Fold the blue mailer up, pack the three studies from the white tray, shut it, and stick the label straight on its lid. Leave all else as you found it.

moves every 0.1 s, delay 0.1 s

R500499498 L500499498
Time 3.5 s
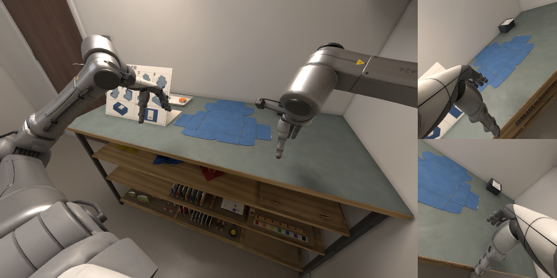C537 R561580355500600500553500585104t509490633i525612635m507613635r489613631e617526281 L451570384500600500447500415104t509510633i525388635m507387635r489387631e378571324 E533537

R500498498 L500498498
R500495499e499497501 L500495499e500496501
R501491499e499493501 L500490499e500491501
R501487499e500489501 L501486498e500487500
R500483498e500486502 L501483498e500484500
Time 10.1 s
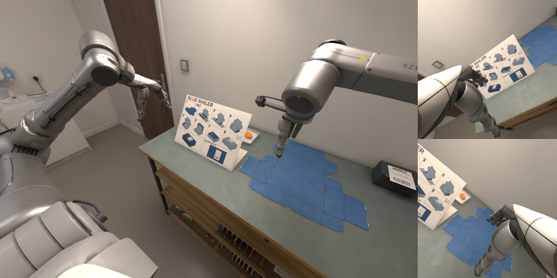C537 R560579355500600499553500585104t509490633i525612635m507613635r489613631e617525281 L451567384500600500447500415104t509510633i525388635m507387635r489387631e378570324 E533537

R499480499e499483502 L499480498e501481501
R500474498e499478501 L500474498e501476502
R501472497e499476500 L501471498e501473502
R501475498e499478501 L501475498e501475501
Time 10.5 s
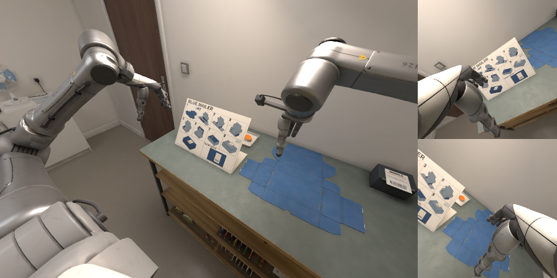C537 R560578355500600499553500585104t509490633i525612635m507613635r489613631e617525281 L451567384500600500447500415104t509510633i525388635m507387635r489387631e378569324 E533537

R501477498e499480502 L501477498e500477501
R500478499e499480502 L500477498e500478501
R500478499e499479501 L500477498e500478501
R500479498e499480501 L500479498e500479501
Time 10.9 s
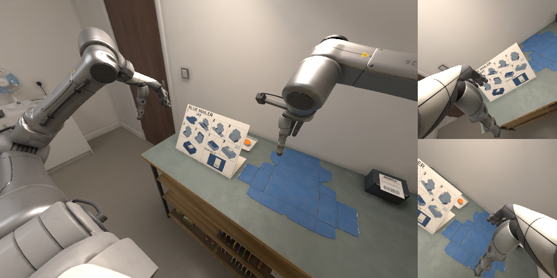C537 R560577355500600499553500585104t509490633i525612635m507613635r489613631e617525281 L451566384500600500447500415104t509510633i525388635m507387635r489387631e378569324 E533537

R500480497e499482501 L500481498e500481500
R500481498e499483502 L501481498e501481501
R501484498e499484502 L501483498e500483500
R501491498e500490502 L500490498e500489499
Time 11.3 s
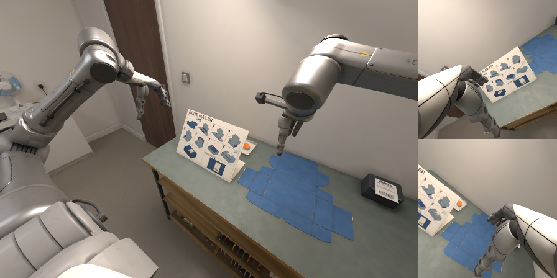C537 R560577355500600499553500585104t509490633i525612635m507613635r489613631e617524281 L451566384500600500447500415104t509510633i525388635m507387635r489387631e378569324 E533537

hold
hold
hold
hold
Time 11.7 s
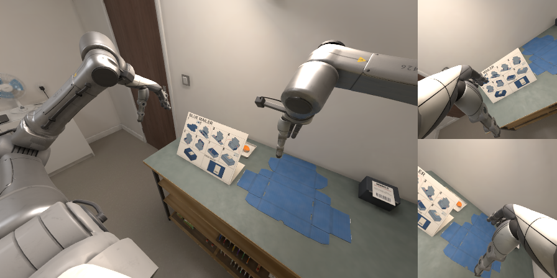C537 R560579355500600499553500585104t509490633i525612635m507613635r489613631e617526281 L451568384500600500447500415104t509510633i525388635m507387635r489387631e378570324 E533537

hold
E490504
E464515
E431529
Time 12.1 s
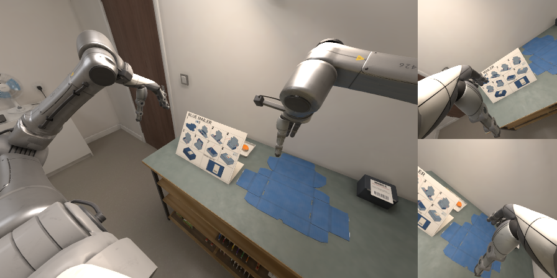C538 R558579356500600499551500586104t509490633i525612635m507613635r489613631e616525283 L448567383500600500449500414104t509510633i525388635m507387635r489387631e376570321 E532537

E404540
E394544
E405539
E435527
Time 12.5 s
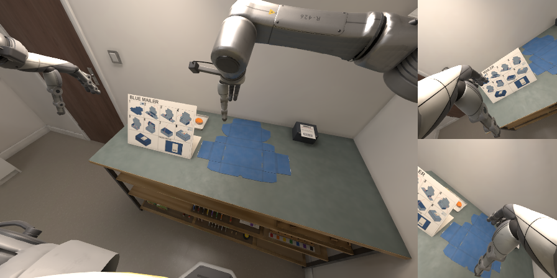C547 R508576369500600499515500599104t509490633i525612635m507613635r489613631e589523323 L396565352500600500485500401104t509510633i525388635m507387635r489387631e352567269 E510546

hold
hold
hold
hold
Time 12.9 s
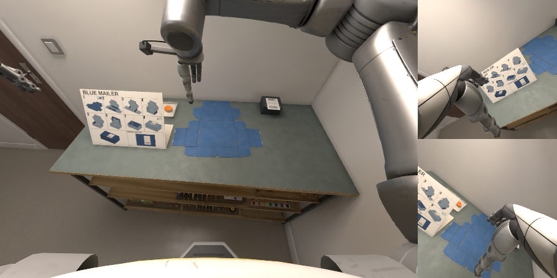C551 R485575369501600500499500600104t509490633i525612635m507613635r489613631e573522337 L378564334500600500501500400104t509510633i525388635m507387635r489387631e349566244 E500550

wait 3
R501499499500501501500
R502501499499503502500
R503504499497506505500e503504501
R504508499494509509500e506506501
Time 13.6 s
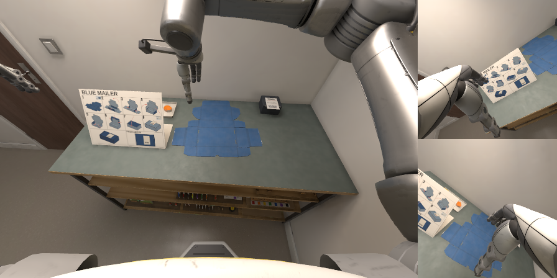C551 R485576369498600498502502600104t509490633i525612635m507613635r489613631e573522337 L377564333500600500501500400104t509510633i525388635m507387635r489387631e349566243 E500550

R505510500492513512500e509509501
R507512501490518514500e510511501
R508514502488522517500e513511500
R509516502487526519500e515514500
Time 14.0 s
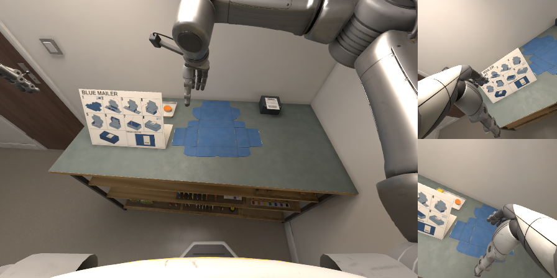C551 R486581369478597488522517596104t509490633i525612635m507613635r489613631e577525337 L377564333500600500501500400104t509510633i525388635m507387635r489387631e349566243 E500550

R510517503485530520500e518515499
R513517506482535522500e521516498
R515517508480539522500e523518497
R518518510479543522500e523519496
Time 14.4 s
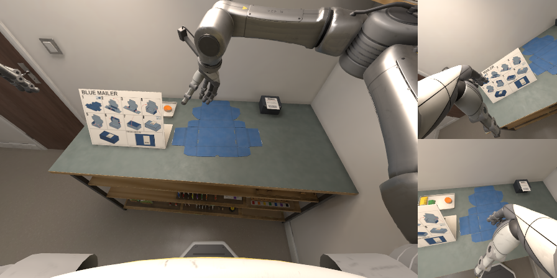C551 R489588371443581485553550569104t509490633i525612635m507613635r489613631e586531337 L377564333500600500501500400104t509510633i525388635m507387635r489387631e349566243 E500550

R522520512477547522500e526520494
R526521513474551521500e526521493
R530521515472553520500e525521492
R534523516471555519500e526521490
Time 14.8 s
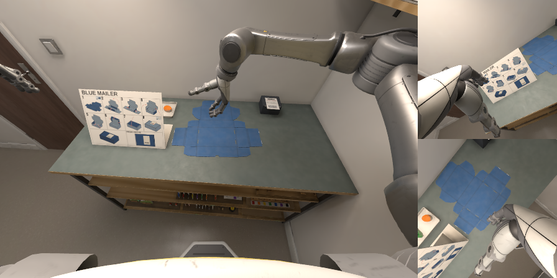C551 R497596378419557512558582500104t509490633i525612635m507613635r489613631e597539334 L377564333500600500501500400104t509510633i525388635m507387635r489387631e349567243 E500550

R538524516470557518500e527521488
R541526515468558517500e526520487 Le500498502
R544527513467557516500e525517485
R547528512466557516500e525518485
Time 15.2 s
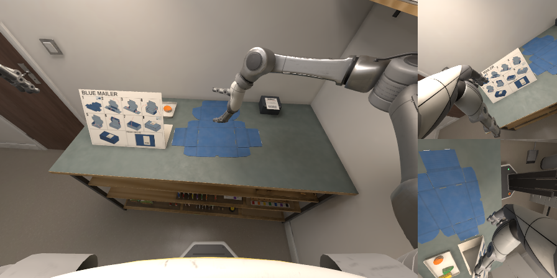C551 R513607387435554553504572431104t509490633i525612635m506613635r489613631e609547329 L377564333500600500501500400104t509510633i525388635m507387635r489387631e349567243 E500550

R548527509466556515500e524518484
R548527506467554514500e523518483
R547526505468552514500e521515483
R546525503469549514500e520513482
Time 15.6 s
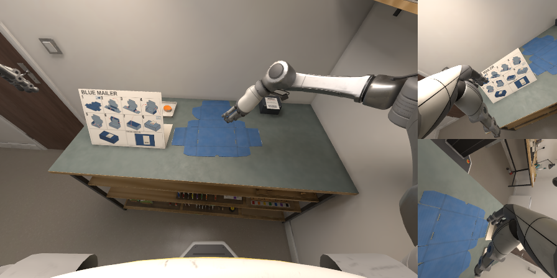C551 R535620392472575560431527433104t509490633i525612635m506613635r489613631e620553322 L377563333500600500501500400104t509510633i525388635m507387635r489387631e348566243 E500550

R544523502471546513500
R541522500473543512500
R539518501476539512500
R536516500479535511500
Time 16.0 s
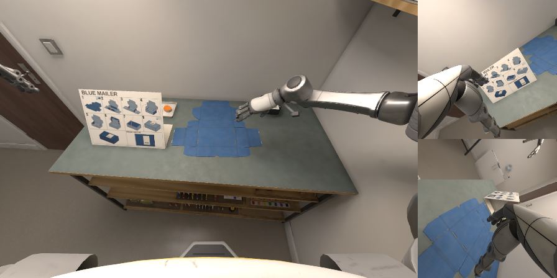C551 R553631393490593535401493490104t509490633i525612635m506613635r489613631e628558315 L377564333500600500501500400104t509510633i525388635m507387635r489387631e348567243 E500550

R531514499482531509500
R527511500486526508500
R522508500489520507500
R517507499492516505500
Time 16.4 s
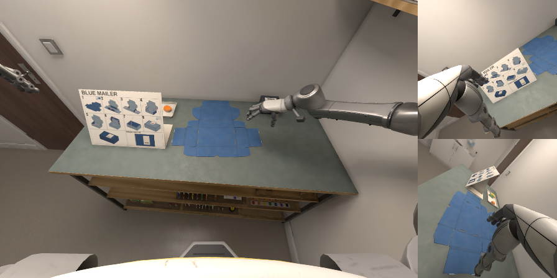C551 R566637393487598514408483536104t509490633i525612635m506613635r489613631e633560309 L377564333500600500501500400104t509510633i525388635m507387635r489387631e348567243 E500550

R511504499495511503500
R506501499497505501500
hold
hold
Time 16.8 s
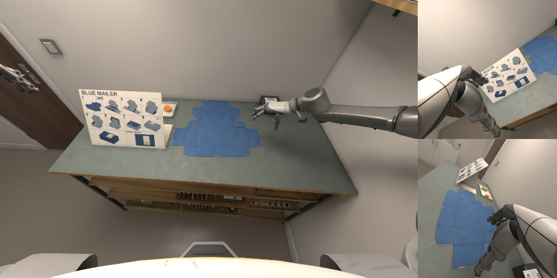C551 R570639393485599508415483549104t509490633i525612635m506613635r489613631e635560307 L377564333500600500501500400104t509510633i525388635m507387635r489387631e348567243 E500550

hold
hold
R500499498
R500498497
R500498498
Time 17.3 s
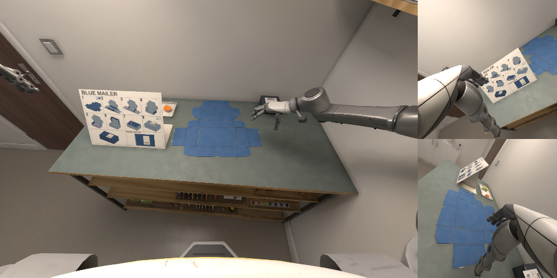C551 R570639393485599508415483549104t509490633i525612635m506613635r489613631e635560307 L377564333500600500501500400104t509510633i525388635m507387635r489387631e348567243 E500550

hold
hold
L501499499
L501499500
L502500502501499499500
